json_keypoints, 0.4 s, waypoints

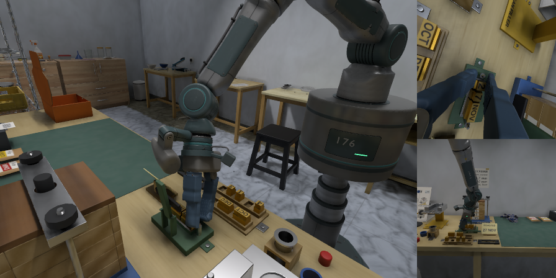R 675 -300 811, 44 21 -87, 88 -26 39, 20. Base. Camera 984 -114 1157, -81 -42 -40, -47 88 3
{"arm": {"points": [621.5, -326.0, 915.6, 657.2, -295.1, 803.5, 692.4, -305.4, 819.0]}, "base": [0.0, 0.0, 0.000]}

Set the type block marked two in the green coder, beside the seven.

{"arm": {"points": [627.3, -337.3, 909.9, 667.6, -300.6, 802.5, 685.5, -306.3, 809.1]}, "base": [0.0, 0.1, 0.000]}
